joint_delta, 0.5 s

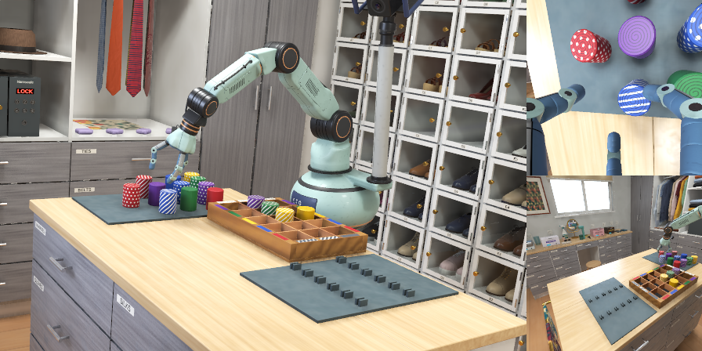R joints -8 40 76 -25 44 -119, 663 23 136, 31 -24 -92, -73 56 -39, 76, tips 0 -46 146, 40 23 147, -40 23 147. Torso joints 299. Base. Camera 1680 1922 601, -58 -79 -20, -81 57 10

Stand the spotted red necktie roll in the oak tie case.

R587631249573589362500t500501500i500500500m500500500 B500500500
